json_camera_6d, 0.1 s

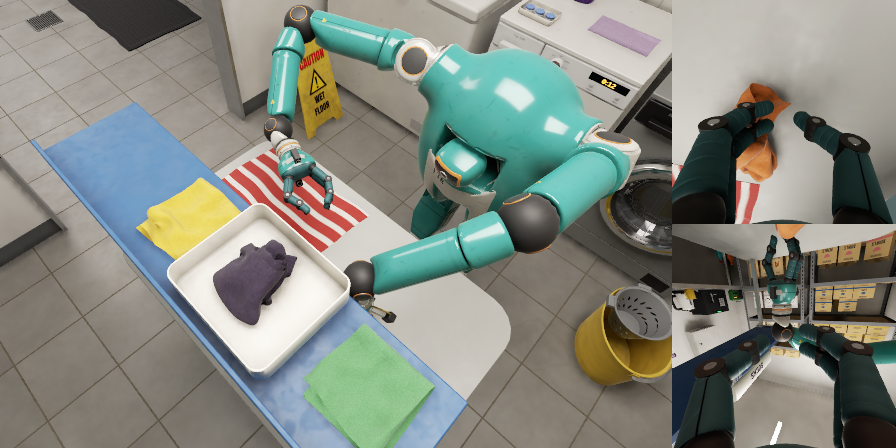R -46 -45 955, 42 81 -41, 91 -34 25, 32, tips 0 -25 145, 12 24 147, -12 25 147. L 46 225 983, 0 51 86, -49 75 -45, 21, tips 0 19 144, 12 -19 146, -12 -19 146. Base. Camera 1809, 2 -55 -83
{"right": {"position": [-0.046, -0.045, 0.955], "rotation": [-0.061, 0.476, 0.878, 0.906, -0.342, 0.248], "gripper": 0.032, "thumb": [0.000, -0.025, 0.145], "index": [0.012, 0.024, 0.147], "middle": [-0.012, 0.025, 0.147]}, "left": {"position": [0.046, 0.225, 0.983], "rotation": [0.873, 0.420, -0.249, -0.488, 0.748, -0.450], "gripper": 0.021, "thumb": [0.000, 0.019, 0.144], "index": [0.012, -0.019, 0.146], "middle": [-0.012, -0.019, 0.146]}, "base": [0.000, 0.000, 0.000]}

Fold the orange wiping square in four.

{"right": {"position": [-0.046, -0.045, 0.955], "rotation": [-0.061, 0.476, 0.877, 0.906, -0.342, 0.248], "gripper": 0.032, "thumb": [0.000, -0.025, 0.146], "index": [0.012, 0.024, 0.147], "middle": [-0.012, 0.025, 0.147]}, "left": {"position": [0.047, 0.230, 0.990], "rotation": [0.895, 0.384, -0.227, -0.446, 0.766, -0.463], "gripper": 0.031, "thumb": [0.000, 0.025, 0.146], "index": [0.012, -0.024, 0.147], "middle": [-0.012, -0.023, 0.147]}, "base": [0.000, 0.000, 0.000]}
